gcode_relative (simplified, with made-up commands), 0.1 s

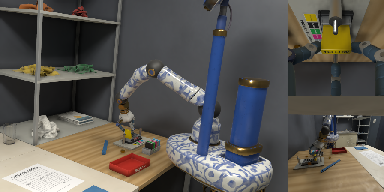R 596 85 99, 19 -46 -87, 97 -8 25, 47, tips 0 -34 146, 29 19 146, -22 13 144. Base. Camera -920 1199 687, 77 -61 -19, -60 -79 10

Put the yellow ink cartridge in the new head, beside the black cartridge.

G91 G1 X-2.1 Y0.2 Z10.7 A0.0 B0.0 C0.0 S31.6
